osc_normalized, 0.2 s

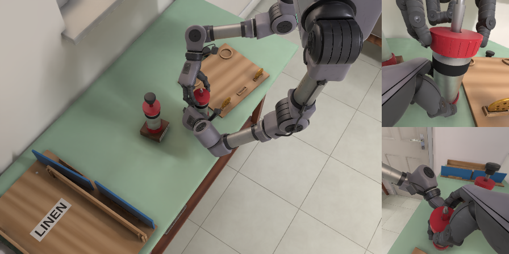R 334 -1 143, -39 32 -87, 65 76 -1, 57, tips 15 9 124, 23 80 125, 5 81 125, -11 40 65, -27 38 59. L 332 -3 21, -36 -53 -77, -84 55 0, 54, tips 14 -12 125, 23 -80 126, 5 -82 125, -12 -43 56, -28 -40 51. Base. Camera 376 876 1419, 0 -51 -86, -100 1 -1

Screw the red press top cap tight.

[-0.001, -0.002, 0.002, 0.002, 0.003, -0.529, 0.12, -0.001, -0.038, 0.005, 0.000, 0.036, 0.005, 0.000, 0.036, 0.009, 0.000, 0.000, 0.006, 0.000, 0.000, 0.000, 0.000, 0.003, 0.001, -0.005, -0.003, 0.483, 0.19, 0.000, 0.000, 0.000, 0.000, 0.000, 0.000, 0.000, 0.000, 0.000, 0.000, 0.000, 0.000, 0.000, 0.000, 0.000, 0.000, 0.000, 0.000]
